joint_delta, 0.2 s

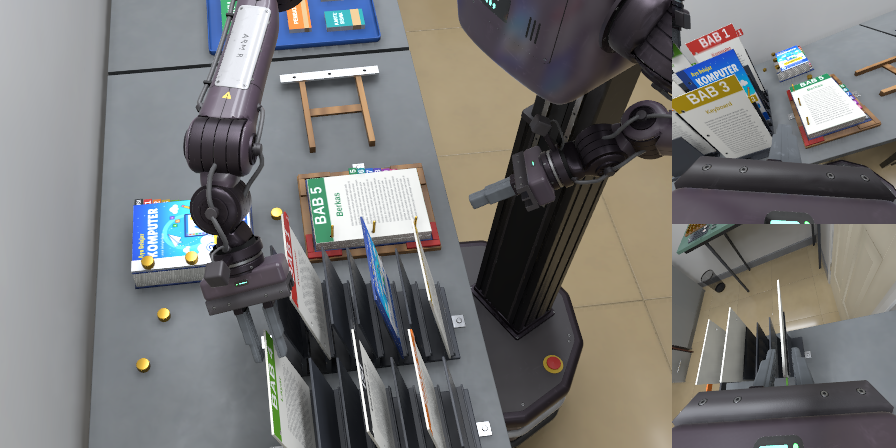R joints 81 7 -96 53 -42 19 -94, 631 125 258, 13 66 -74, 85 -46 -26, 22. L joints -55 44 -51 130 37 2 150, 183 56 173, 75 -43 -51, -63 -69 -35, 0. Torso joints 878. Base. Camera 852 582 1252, -34 -47 -82, -81 58 0

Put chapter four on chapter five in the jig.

R500500500500500500500478 B500500500
